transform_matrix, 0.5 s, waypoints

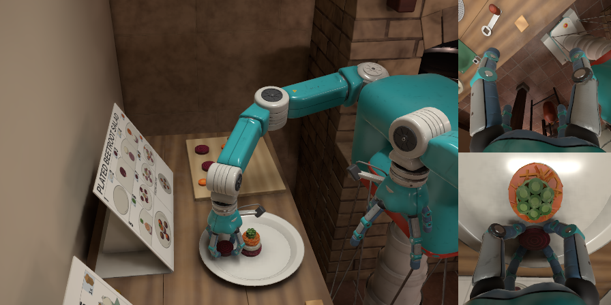R 542 -16 22, -1 0 -100, 78 63 -1, 43, tips 0 -28 123, 28 0 123, 0 28 123, -28 0 123. L 299 274 277, 0 0 -100, 0 -100 0, 126, tips 0 73 123, 73 0 123, 0 -73 123, -73 0 123. Base. Camera 730 781 835, -20 -82 -54, -97 24 0
right matrix: -0.625 0.780 -0.009 0.542 0.780 0.625 -0.002 -0.016 0.004 -0.008 -1.000 0.022; gripper: 0.043; thumb: 0.000 -0.028 0.123; index: 0.028 0.000 0.123; middle: 0.000 0.028 0.123; ring: -0.028 0.000 0.123
left matrix: 1.000 0.001 -0.002 0.299 0.001 -1.000 0.000 0.274 -0.002 0.000 -1.000 0.277; gripper: 0.126; thumb: 0.000 0.073 0.123; index: 0.073 0.000 0.123; middle: 0.000 -0.073 0.123; ring: -0.073 0.000 0.123
base: 0.000 0.000 0.000

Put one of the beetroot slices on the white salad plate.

right matrix: -0.625 0.781 -0.008 0.542 0.781 0.625 -0.001 -0.015 0.004 -0.007 -1.000 0.017; gripper: 0.028; thumb: 0.000 -0.025 0.122; index: 0.025 -0.001 0.123; middle: 0.000 0.025 0.122; ring: -0.025 0.000 0.122
left matrix: 1.000 0.001 -0.001 0.299 0.001 -1.000 0.000 0.274 -0.001 0.000 -1.000 0.277
